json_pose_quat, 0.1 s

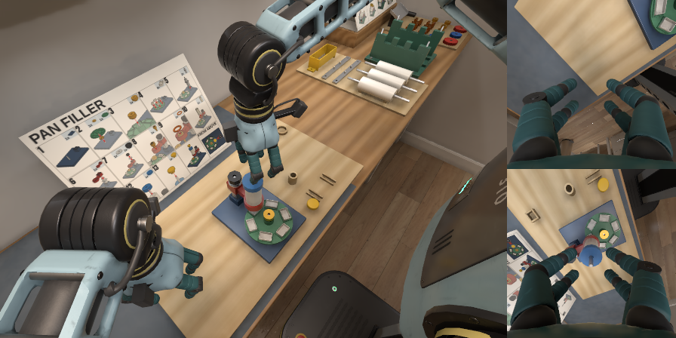R 413 38 223, 0 -1 -100, -90 44 0, 39, tips 18 -27 131, 19 28 131, -19 28 131, -19 -28 131. L 380 286 180, 0 1 -100, -64 -77 0, 40, tips 19 28 131, 19 -28 131, -19 -28 131, -19 28 131. Base. Camera 204 262 608, 43 -43 -79, -74 -67 -3
{"right": {"position": [0.413, 0.038, 0.223], "rotation": [0.004, 0.529, -0.848, 0.004], "gripper": 0.039, "thumb": [0.018, -0.027, 0.131], "index": [0.019, 0.028, 0.131], "middle": [-0.019, 0.028, 0.131], "ring": [-0.019, -0.028, 0.131]}, "left": {"position": [0.380, 0.286, 0.180], "rotation": [0.003, -0.941, 0.339, 0.001], "gripper": 0.040, "thumb": [0.019, 0.028, 0.131], "index": [0.019, -0.028, 0.131], "middle": [-0.019, -0.028, 0.131], "ring": [-0.019, 0.028, 0.131]}, "base": [0.000, 0.000, 0.000]}

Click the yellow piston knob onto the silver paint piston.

{"right": {"position": [0.392, 0.009, 0.237], "rotation": [0.021, 0.716, -0.698, 0.007], "gripper": 0.040, "thumb": [0.018, -0.028, 0.131]}, "left": {"middle": [-0.019, -0.027, 0.131]}}
